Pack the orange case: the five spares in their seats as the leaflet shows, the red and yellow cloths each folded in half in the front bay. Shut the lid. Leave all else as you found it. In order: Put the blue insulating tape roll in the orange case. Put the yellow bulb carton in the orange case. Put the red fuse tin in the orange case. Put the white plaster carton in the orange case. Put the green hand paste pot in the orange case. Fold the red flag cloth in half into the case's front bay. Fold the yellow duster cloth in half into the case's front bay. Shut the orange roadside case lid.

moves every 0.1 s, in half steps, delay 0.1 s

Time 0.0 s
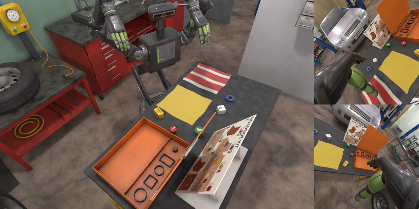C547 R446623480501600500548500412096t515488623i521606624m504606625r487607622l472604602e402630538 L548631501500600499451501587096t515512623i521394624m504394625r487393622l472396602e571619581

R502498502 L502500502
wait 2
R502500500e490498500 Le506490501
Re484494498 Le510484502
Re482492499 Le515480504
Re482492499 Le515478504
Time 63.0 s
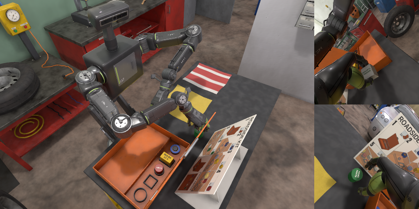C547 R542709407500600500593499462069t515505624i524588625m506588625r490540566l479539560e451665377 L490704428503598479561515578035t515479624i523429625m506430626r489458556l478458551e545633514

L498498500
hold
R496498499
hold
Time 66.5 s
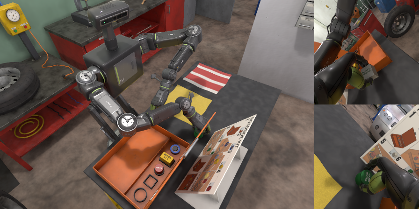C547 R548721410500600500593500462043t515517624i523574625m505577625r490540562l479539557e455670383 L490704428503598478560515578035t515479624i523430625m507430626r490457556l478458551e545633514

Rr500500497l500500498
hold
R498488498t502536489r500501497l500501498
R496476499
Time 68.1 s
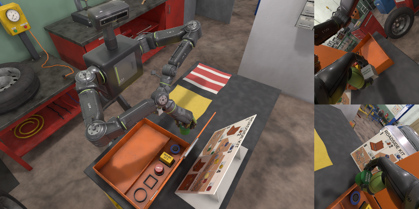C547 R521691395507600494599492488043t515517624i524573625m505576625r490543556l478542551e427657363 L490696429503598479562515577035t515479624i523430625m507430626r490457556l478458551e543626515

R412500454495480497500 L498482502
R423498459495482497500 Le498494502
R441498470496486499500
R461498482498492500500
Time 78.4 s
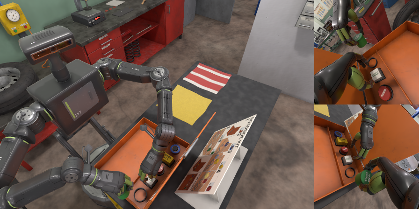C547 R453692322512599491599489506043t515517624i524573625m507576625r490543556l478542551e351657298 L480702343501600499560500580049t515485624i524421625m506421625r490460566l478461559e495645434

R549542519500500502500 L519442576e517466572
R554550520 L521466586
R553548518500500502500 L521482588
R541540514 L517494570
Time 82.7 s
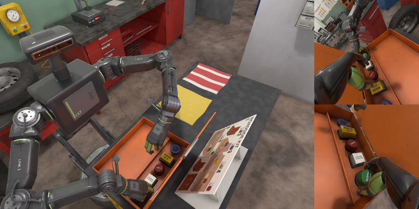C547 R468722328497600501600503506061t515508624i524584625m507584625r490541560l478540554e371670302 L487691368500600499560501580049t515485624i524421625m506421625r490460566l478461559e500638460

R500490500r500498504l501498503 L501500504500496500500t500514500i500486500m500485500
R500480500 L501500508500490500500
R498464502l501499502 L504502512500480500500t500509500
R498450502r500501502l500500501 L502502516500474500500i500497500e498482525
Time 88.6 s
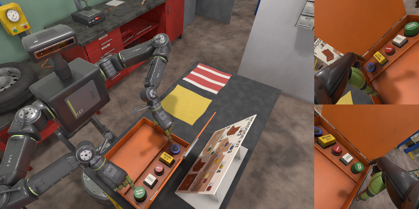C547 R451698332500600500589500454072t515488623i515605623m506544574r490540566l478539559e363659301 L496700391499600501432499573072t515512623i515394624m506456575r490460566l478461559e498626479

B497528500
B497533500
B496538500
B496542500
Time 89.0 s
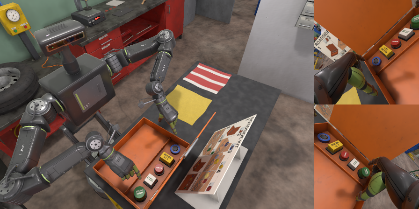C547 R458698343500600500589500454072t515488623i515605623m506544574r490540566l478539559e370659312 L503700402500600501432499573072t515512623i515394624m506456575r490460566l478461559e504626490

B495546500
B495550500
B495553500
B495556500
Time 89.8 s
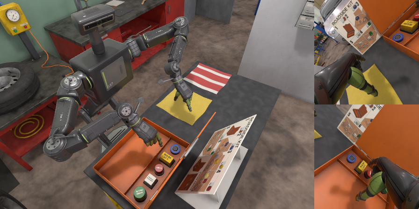C547 R482698383500600500589500454072t515488623i515605623m506544574r490540566l478539559e393659350 L527700442499600500432499573072t515512623i515394624m506456575r490460566l478461559e528626528

B493569500
B493569500
B493570500
B493570500
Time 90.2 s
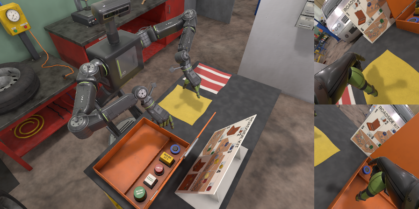C547 R498698408500600500589500454072t515488623i515605623m506544574r490540566l478539559e408659375 L543700468499600500432499573072t515512623i515394624m506456575r490460566l478461559e543626553

B493571500
B493570500
B493570500
B493569500
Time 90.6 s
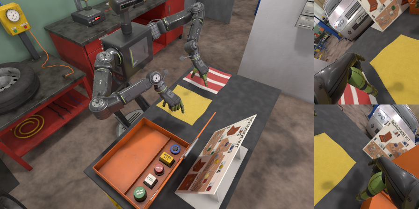C547 R514698434500600500589500454072t515488623i515605623m506544574r490540566l478539559e424659401 L559700494499600500432499573072t515512623i515394624m506456575r490460566l478461559e559626579

B493567500
B494566500
B494564500
B494562500
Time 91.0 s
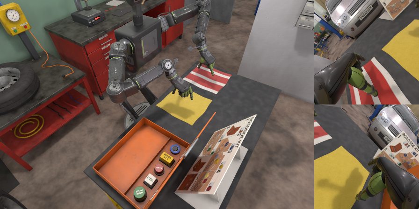C547 R529698459500600500589500454072t515488623i515605623m506544574r490540566l478539559e440659426 L574700519499600500432499573072t515512623i515394624m506456575r490460566l478461559e574626604

B494559500
B494556500
B495553500
B495550500
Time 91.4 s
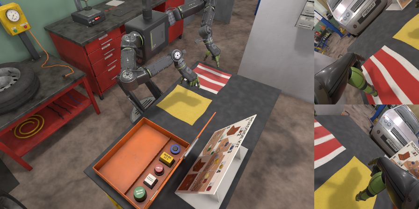C547 R542698481500600500589500454072t515488623i515605623m506544574r490540566l478539559e453659448 L587700540499600500432499573072t515512623i515394624m506456575r490460566l478461559e588626626

B496545500
B496541500
B496537500
B496533500
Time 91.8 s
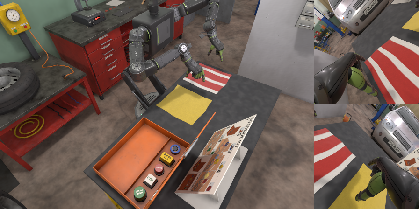C547 R552698497500600500589500454072t515488623i515605623m506544574r490540566l478539559e464659465 L598700557499600500432499573072t515512623i515394624m506456575r490460566l478461559e598626643

B497529500
B498524500
B499518500
B499513500
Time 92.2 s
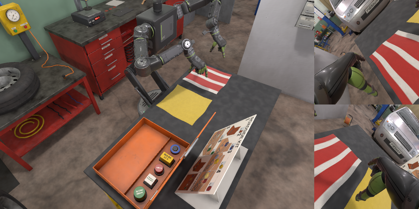C547 R559698508500600500589500454072t515488623i515605623m506544574r490540566l478539559e470659476 L604700567499600500432499573072t515512623i515394624m506456575r490460566l478461559e605626654

B499508500
hold
hold
hold
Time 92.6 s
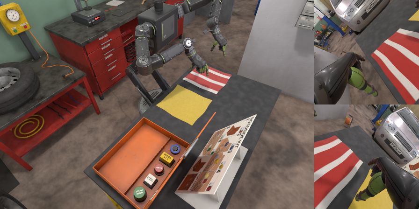C547 R560698510500600500589500454072t515488623i515605623m506544574r490540566l478539559e472659480 L605700569499600500432499573072t515512623i515394624m506456575r490460566l478461559e607626657

hold
hold
hold
hold
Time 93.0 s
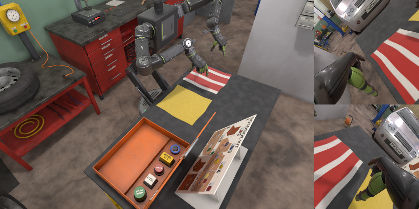C547 R560698510500600500589500454072t515488623i515605623m506544574r490540566l478539559e472659480 L605700569499600500432499573072t515512623i515394624m506456575r490460566l478461559e607626657

hold
hold
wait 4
R503512506t500504501i500496501 L495512495t500498501i500505502
R508530513500502500500t500512502i500488502 L492530487t500489501i500510502
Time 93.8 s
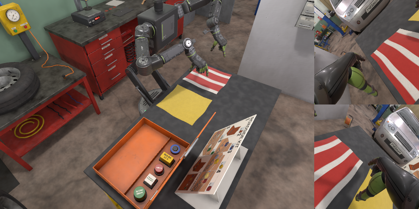C547 R560698510500600500589500454071t515488623i515605623m506544574r490540566l478539559e472659480 L605700569499600500432499573072t515512623i515394624m506456575r490460566l478461559e607626657

R517556520500506500500 L488552475t500488501
R524574525500506500500t500505501i500495501 L485570468t500494501i500506500
R526582528500506500500t500507501i500493501m500500499r500500499l500500499 L484580464i500503500e513546435
R524580527498506500500t500503500i500496500m501500500r500500501l501500500 L483578466498500498500e509548440
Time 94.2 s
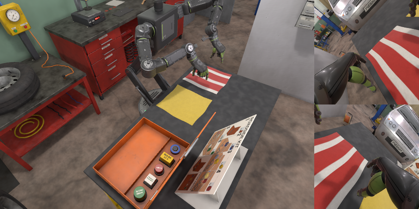C547 R564711514499600500587501451056t515499625i515595625m506544574r490540566l478539559e477665481 L602713563499600501432499573056t515502625i515405626m506456575r490460566l478461559e609632649

R515570522498504498500t500507501i500493501m500500499r500500499l501500499 L486566476e505544455
R508556515500502498500t500498500i500503500m500500501r500500501l500500501 L490552487t500500499e501538467
R503540508 L495538495t500498500
R501530504t500497499i500504499l500500501 L498530498t500499500i500499500
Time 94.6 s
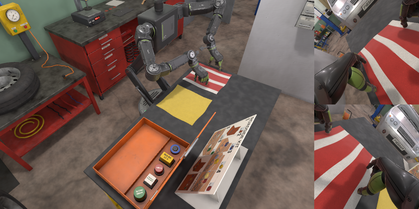C547 R568726518500600500586500449050t515503625i515591626m506544574r490540566l479539559e483674484 L600727558500600500432500573056t515502625i515406626m506456575r490460566l478461559e611641639

R498520502 L500520500t500497500i500504500m500500499r500500499
R498514500 L498516502t500497500i500499500r500500501
Rt500503500i500496500r500500499 L499518504t500496500i500503500r500500499
Rt501507501i501492501m500500497r500500497l500500498 Lt501490501i501509501m500500497r500500498l501500498
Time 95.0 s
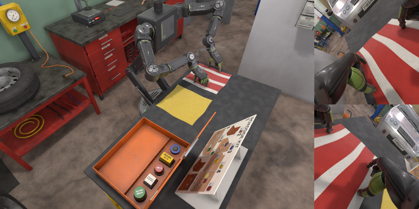C547 R568728518501600500586499449053t515500624i515593625m506544574r490540566l479539560e483676485 L600729558500600499432501573056t514503624i514407626m506456574r490460566l478461559e611644638

Rt501506501i501493501 Lt501486502i501513501r500500497
Rt501505501i501495501m500500497r500500497l501500497 Lt501487502i501512501m500500497r500500497l501500497
Rt500506501i500494501m500500498r500501498l500501498 L499516504m500500497r500500497
Rt501511501i501489501m500500497r500501498l500501498 L499514504t501485501i501513500m500500497r500500497l501500498
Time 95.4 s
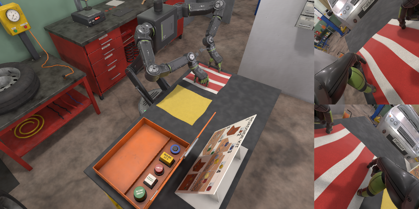C547 R568728518501600500586499449053t515500624i515592625m506544571r490540563l479539557e483676485 L600729558500600499432501573055t514503624i514408626m506456571r490460563l479461557e611644638

R498510500t501515500i501485500m500500497r500500497l500500498 L499510504t501484501m500500497r500500497l500500498
Rt501516500m500500497r500500497l501501498 Lm500500497r500500497l500500498
Ri501487500m500500497l501501498 Lt501485500i501512500m500500497l500500498
R496510501500498502500t501515500i501487500m500500497r500501497l500501498 L501510504502502500500t501485500i501512500m500500497r500499497l500499498
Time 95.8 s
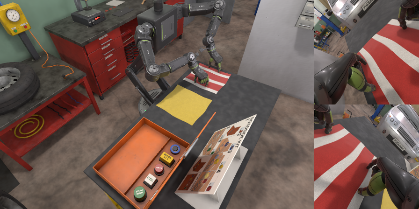C547 R568728518501600500586499449046t514505624i515587625m506544568r490541560l479540554e483676485 L600729558500600499432501573050t514499625i514412625m506456567r490460559l479461554e611644638

Rt501515500i501487500m500500497l500500498 Li501512500m500500497l500499498
Rt501514499i501487499m500500497l500500498 Lt501486500i501513500m500499498
R496512501500498502500t501513499i501488499m500501498r499501498l500501498 L499510504500502502500t501486499i501513499r500499499l500499499
Rt501514499i501487499 Lt501486499l500499499
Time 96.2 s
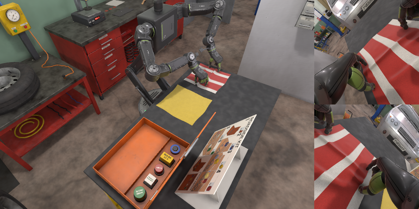C547 R568728518501600500587499450037t515511624i515581625m506544564r490541557l479541552e483676485 L600729557500600500433501574042t514494625i515417626m506455563r490459557l478460552e611644638

Rt501515499i501488499r499501499 Lt501486499i501513499r499498499
Ri501487499 L499510504502502500500t501486499i501513499l500499499
R496510499500498502500t501514498i501488498r500501500 Lt501485499i501513499
Rt501515498i501489498 Lt501486499i501513498
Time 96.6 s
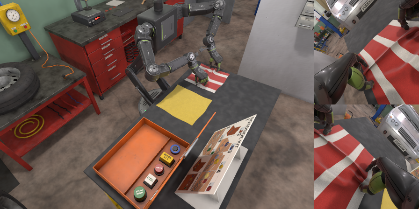C547 R568728518501600500587500451029t515515624i515574625m506545563r490542556l478542551e483676485 L600729558500600499434501575031t515486624i515425625m506455563r490457556l478458551e611644638

R498510498t501514498i501490498 Lt501486499i501512498
R499510496498498500500t501514498i500494499 L501510504500502500500t501486498i501510498
Lt501486498i500506499
Rt501514498i500497500 Li500504500
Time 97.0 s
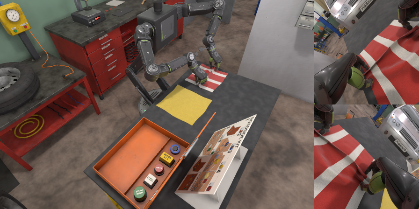C547 R567728519500600500588500452019t515520624i516563623m506545563r490543556l478542551e482675485 L599729558500600500435500576018t515480624i516438623m506455563r490457556l478458551e611644638

Rt501514498i500497500 Lt501487498i500503500
Rt501515498i500497500 L506510497500502500500t501486498i500504499
R503510493500498498500t501516498i500496500 Lt502485498i501504499
R505508493 L508508499500502498500i501504499
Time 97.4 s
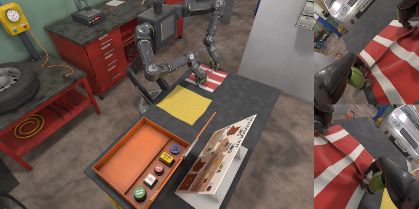C547 R567728519499600501588501453016t515521624i516560623m506545563r490543556l478542551e482675485 L599729558499600500436499577015t514479624i516442623m506455563r490457556l478458551e611644639

R505508493t501517497i501496499 Lt502484497
R505508493498498498500t501517497i501496499 L508506497i500503500
R505506493
L506504497498502498500t501490498i500503500
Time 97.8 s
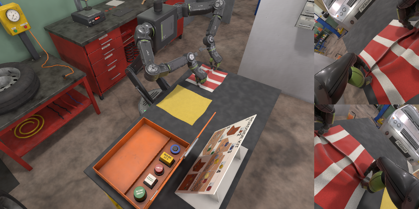C547 R567728519500600501589501454009t515526624i517556623m506545563r490543556l478542551e482675485 L600729558500600500436499577004t516469623i517445622m506455563r490457556l478458551e611643639

R503504495t501513497i500497499 L504502499t501491498i500503499
R501502496 Lt500493499i500503499
R502502498498498500500t500510498i500497500 L502500502t500492498i500503499
R500500498 L502498502500502500500i500503499
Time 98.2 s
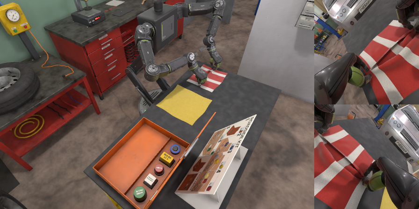C547 R568729518500600500589500454000t516536622i517554622m506545563r490543556l478542551e482675484 L600729558500600500437500578000t516466623i517447622m506455563r490457556l478458551e611644639

Rt500507498i500496499
R498498498500500498500t500508498i500495499 Li500504499
Lt500494499
Rt500508498
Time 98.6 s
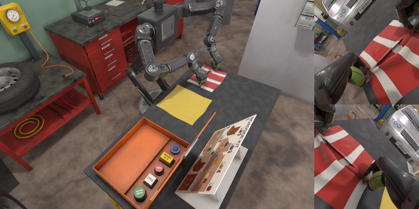C547 R568728518500600500589500455000t516537623i517554623m506545563r490543556l478542551e482675484 L600729558500600500438500578000t516464622i517447622m506455563r490457556l478458551e611643640

Rt500509498i501494498 Lt501493499i501505499
Ri501493498 L498498500
R498500500 Lt500492498
R498496500t501509497 L500494500t500491497i501507498
R498490500t501510497i502492497 L500488502
R498482500 L498480502
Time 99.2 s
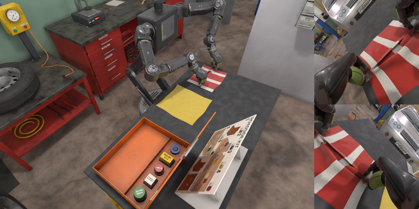C547 R568728518500600500589500455000t516538623i517554624m506545563r490543556l478542551e482675484 L600728558500600500438500578000t516463623i517447623m506455563r490457556l478458551e611643640

R498472500i501492497 L498474500i501507497e498478500
R498466502 L498468500t501491497
R498460502 L498460500
R498466500t501510497 L498466502
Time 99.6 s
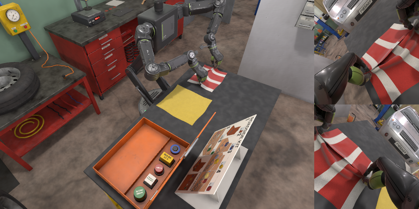C547 R568723518500600500589500455000t516538623i517554624m506545563r490543556l478542551e482672484 L600723558500600500438500578000t516463623i517447624m506455563r490457556l478458551e610639640

R498480500
R500494500
Ri502491497
hold
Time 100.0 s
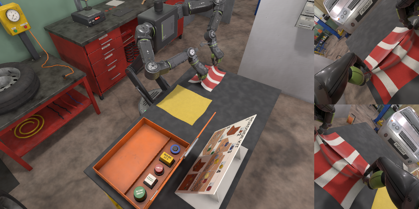C547 R568719518500600500589500455000t515538624i516554624m506545563r490543556l478542551e482670483 L600719558500600500438500578000t516463623i517447624m506455563r490457556l478458551e610637642

hold
Rt501511496
R498496502i501490496 L498496502
R498488502 L498486502
R498474502 L498472500
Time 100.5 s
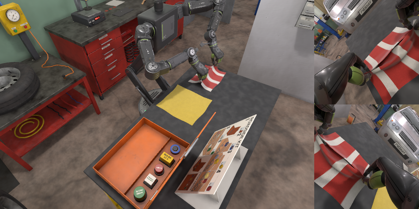C547 R568719518500600500589500455000t516538624i517554624m506545563r490543556l478542551e482670483 L600719558500600500438500578000t516463623i517447624m506455563r490457556l478458551e610637642

R498454502 L498454500e492466503
R500438500 L498438502
R500426500 L498426502
R498424502 L496422503
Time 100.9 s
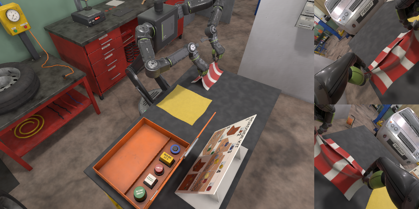C547 R568708518500600500589500455000t516538624i517554624m506545563r490543556l478542551e483666482 L600708558500600499438500578000t516463623i517447624m506455563r490457556l478458551e609630643

R493426507500498502500 L491426505502500502500
R488430512503498504500 L483430511504498501500e486456514
R477436520505500507500 L473438520507498505500e484456513
R468440527505502509500 L462442528509496507500
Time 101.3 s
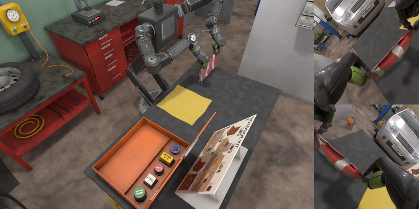C547 R566693519498600501590502456000t516538624i517554624m506545563r490543556l478542551e485658481 L598693560499600501437498578000t516463623i517447624m506455563r490457556l478458551e606621647

R460444532506502511500 L456446533511494508500
R459448535506500513500 L454450533511494508500
R458450533506500513500 L454452533509496509500
R462454530506500511500 L458456531509496507500
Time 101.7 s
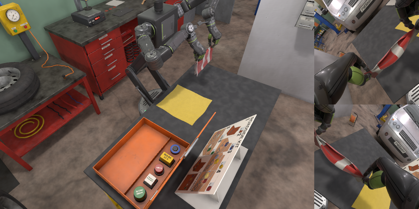C547 R557682526490599505589511455000t516538624i517554624m506545563r490543556l478542551e486651481 L588682566493599508434489575000t516463623i517447623m506455563r490457556l478458551e603613651

R471464525503500510500 L469466523509496507500
R482476515503500506500e502474502 L480478515e488482504
R491488507e498484500 L489488508
Re498492500
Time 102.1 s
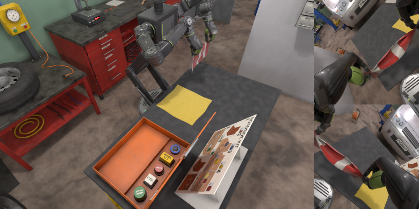C547 R552675530485599508588517455000t516538624i517554624m506545563r490543556l478542551e488645482 L583676571489599512433483573000t516463623i517447623m506455563r490457556l478458551e600609653

R498500500500500502500 L498498500
hold
hold
hold
